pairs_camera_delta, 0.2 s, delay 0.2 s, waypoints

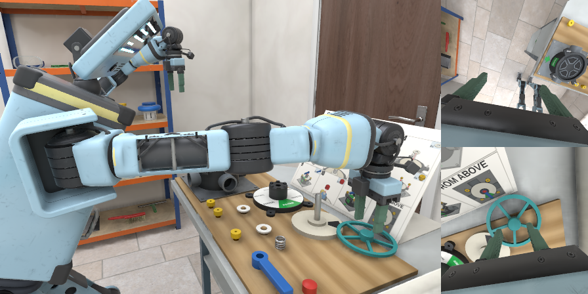R 353 176 695, 3 96 29, 26 27 -93, 51. L -186 -248 1229, 3 96 28, 48 23 -85, 110. Base. Camera 442, -3 -96 -28

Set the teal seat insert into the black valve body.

R: position x=+3 y=+8 z=+1 rotation rx=+0.0 ry=-0.3 rz=-0.3 | L: position x=+0 y=+0 z=-1
